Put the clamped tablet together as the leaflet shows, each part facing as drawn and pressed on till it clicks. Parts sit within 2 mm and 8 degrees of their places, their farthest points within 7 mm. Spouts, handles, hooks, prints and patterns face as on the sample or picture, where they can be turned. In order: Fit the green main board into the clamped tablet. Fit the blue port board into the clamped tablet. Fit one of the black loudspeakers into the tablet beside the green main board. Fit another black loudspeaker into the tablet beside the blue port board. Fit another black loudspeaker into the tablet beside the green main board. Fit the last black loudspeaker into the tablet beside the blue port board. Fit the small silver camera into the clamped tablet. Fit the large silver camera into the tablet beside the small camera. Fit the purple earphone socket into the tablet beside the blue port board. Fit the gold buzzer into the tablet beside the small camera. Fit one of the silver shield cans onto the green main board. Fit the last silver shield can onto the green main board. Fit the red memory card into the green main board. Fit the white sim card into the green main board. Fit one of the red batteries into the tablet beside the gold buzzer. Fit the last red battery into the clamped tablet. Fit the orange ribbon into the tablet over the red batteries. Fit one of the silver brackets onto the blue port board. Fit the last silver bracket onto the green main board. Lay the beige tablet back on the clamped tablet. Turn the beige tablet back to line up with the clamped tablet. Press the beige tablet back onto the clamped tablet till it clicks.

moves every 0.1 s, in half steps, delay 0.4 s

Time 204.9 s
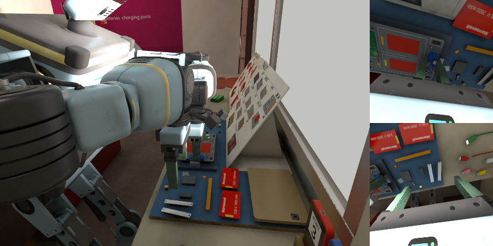C523 R494583372500600500484500401110e459523302 L506603419500600501483501401023e511542495

L509488505
L517494508
L513500506
hold
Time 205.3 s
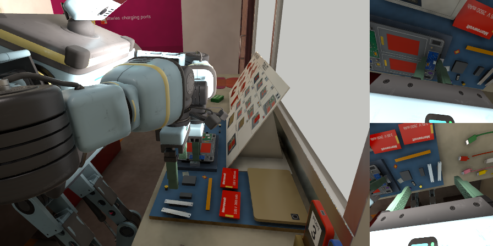C523 R494583372500600500484500401110e459523302 L506603419500600501483501401027e511542495

L500500500
L500500500500500500474
hold
hold
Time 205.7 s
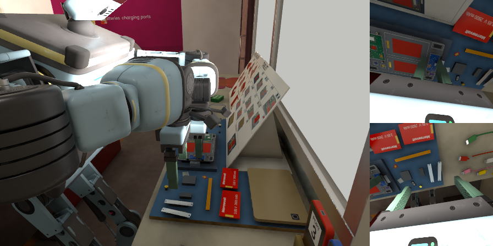C523 R494583372500600500484500401110e459523302 L509602420500600501483501401027e511541496

hold
L498502500
L498510500
L500520500
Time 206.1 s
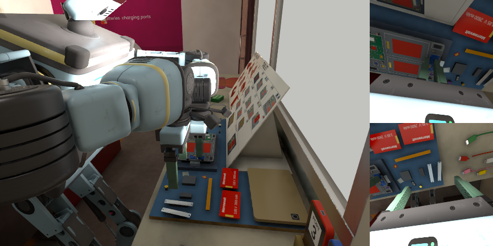C523 R494583372500600500484500401110e459523302 L509602420500600501483501401005e511541496

L502526500
L500530500
L500530502
L500530502
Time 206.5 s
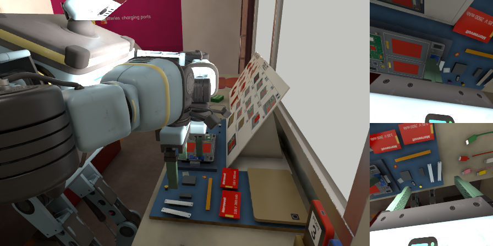C523 R494583372500600500484500401110e459523302 L508603420500600501483501401000e511542496

hold
hold
L502508500
L502488502
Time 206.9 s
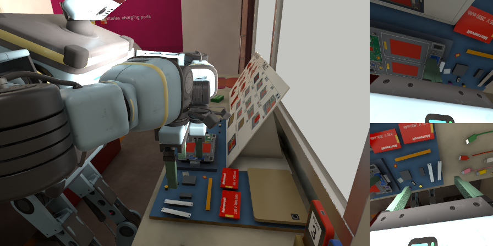C523 R493583372500600500484500401110e459523302 L508604420501600501483501401000e511542496

L500472514
L498464532498498498535
L497470566
L497478598500500500500e485478599
L497486614
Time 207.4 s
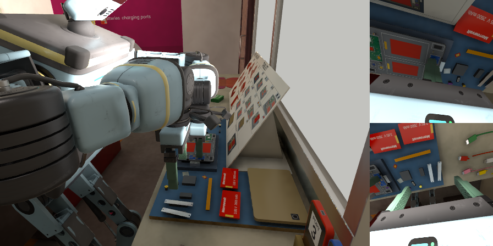C523 R494583371500600500484500401110e459523302 L509603420500600501483501401000e511542496

L497494618
L497500616
L495506616
L495508616
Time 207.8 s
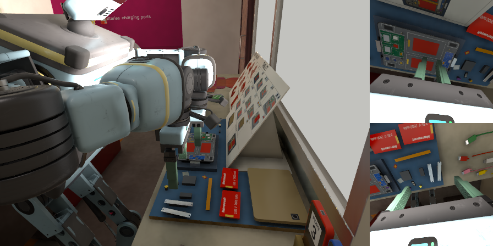C523 R494583371500600500484500401110e459523302 L508596433501600500484501401031e510538511

L497510614e427492599
L497512614
L497514614
L495516614
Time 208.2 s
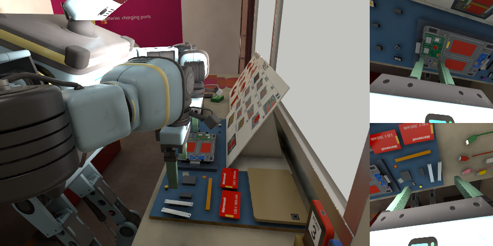C523 R494583372500600500484500401110e459523302 L507596459501600500484500401035e499537536

L496518612
L496522604
L498524588
L499520560
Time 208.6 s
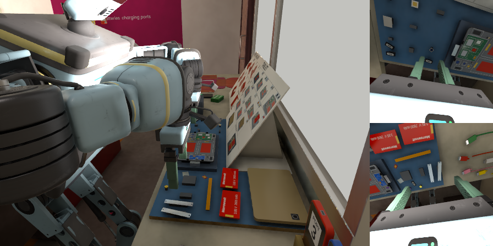C523 R494583372500600500484500401110e459523302 L506598484500600500484500401035e481536557

L500518534
L500510514
hold
hold
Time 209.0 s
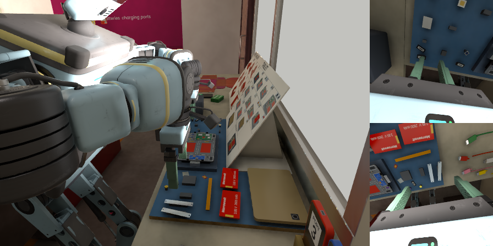C523 R494583372500600500484500401110e459523302 L506602505500600500484500401035e461536569

L500508500
L500516500
L500516500
L500510500
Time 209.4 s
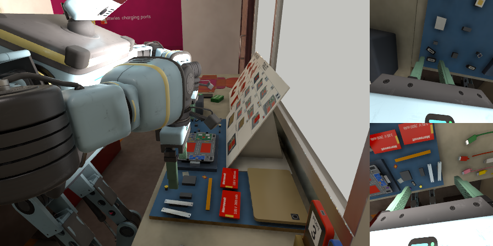C523 R494583372500600500484500401110e459523302 L506605511500600500484500401035e458537570

hold
hold
hold
L500500500500502500481
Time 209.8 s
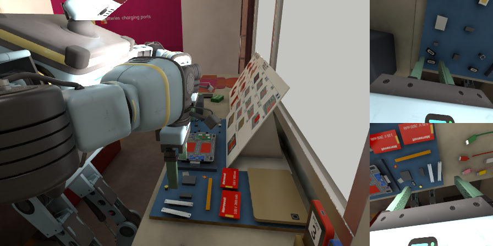C523 R494583372500600500484500401110e459523302 L506608511500600500484500401035e458537570

hold
hold
hold
L500496500
L500490500
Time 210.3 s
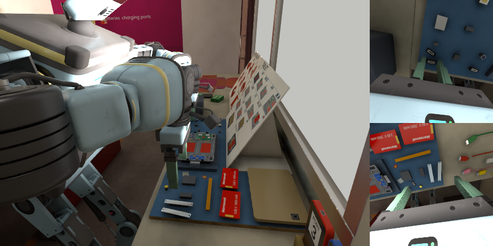C523 R494583372500600500484500401110e459523302 L506608511500600500483500401025e458537570

L499480492500500500490
L498470482
L495466455
L491466420e564494469
L487472396e588492453
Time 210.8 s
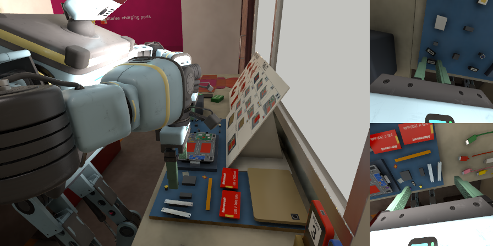C523 R494583372500600500484500401110e459523302 L505607511500600500483500401024e458537570

L486480388
L484490388
L486494388
L488502394
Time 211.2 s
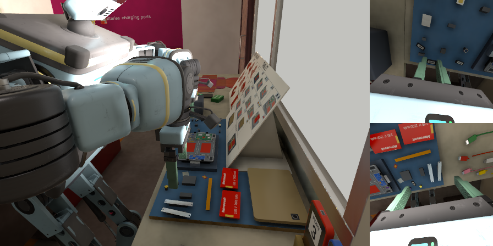C523 R494583372500600500484500401110e459523302 L504600501500600500483501401024e465536567

L489512402
L490518424
L493520457e527510459
L496516481e512500481
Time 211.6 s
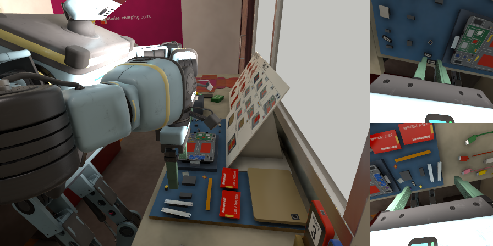C523 R494583372500600500484500401110e459523302 L501597477500600501483501402024e486537552

Le503500494
hold
hold
hold
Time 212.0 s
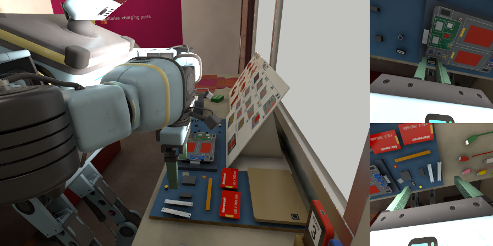C523 R494583371500600500484500401110e459523302 L499601461500600501483501401024e498540537

L502506502
L502510502500498500500
L502512502
L502510500
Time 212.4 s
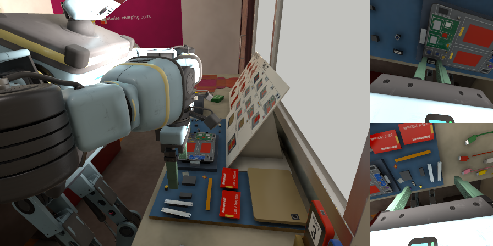C523 R494583372500600500484500401110e459523302 L499601460500600501483501401024e499540537

L500512500
L500520500
L500526500
L500532500
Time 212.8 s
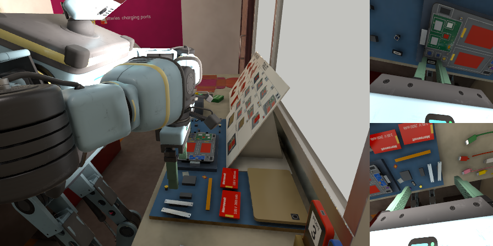C523 R494583372500600500484500401110e459523302 L499603460500600501484501401024e498541537

hold
hold
L500516500
L500504500500500502510
